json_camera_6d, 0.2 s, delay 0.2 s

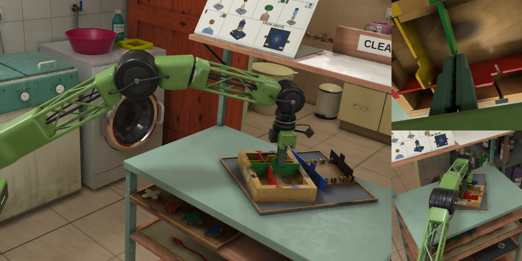R 277 117 1553, -3 92 40, 12 40 -91, 3. Base. Camera 767, 7 -92 -39
{"arm": {"position": [0.277, 0.117, 1.553], "rotation": [0.992, -0.027, 0.124, 0.124, 0.402, -0.907], "gripper": 0.003}, "base": [0.000, 0.000, 0.000]}

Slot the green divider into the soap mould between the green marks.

{"arm": {"position": [0.276, 0.127, 1.557], "rotation": [0.992, -0.026, 0.124, 0.124, 0.402, -0.907], "gripper": 0.001}, "base": [0.000, 0.000, 0.001]}
